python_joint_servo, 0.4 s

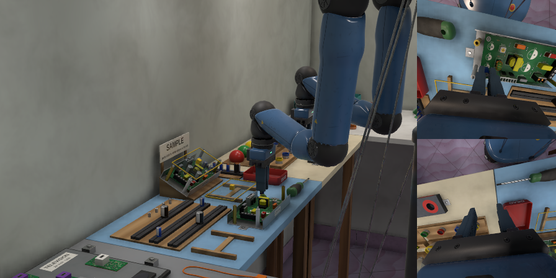R joints 17 -6 120 0 -114 -23, 370 -305 119, 0 0 -100, -9 100 0, 45. L joints -34 0 102 0 -102 39, 373 16 55, 0 0 -100, -8 100 0, 11. Torso joints 750. Base. Camera -392 1637 650, 49 -84 -24, -86 -50 -1
right.servo_j([0.302, -0.108, 2.091, 0.003, -1.984, -0.393])
right.gripper.move(0.045)
left.servo_j([-0.598, -0.002, 1.775, -0.002, -1.774, 0.680])
left.gripper.move(0.011)
torso.move(0.750)
base.move(0.000, 0.000, 0.000)

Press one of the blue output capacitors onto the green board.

left.servo_j([-0.597, -0.003, 1.768, -0.001, -1.766, 0.688])
left.gripper.move(0.000)
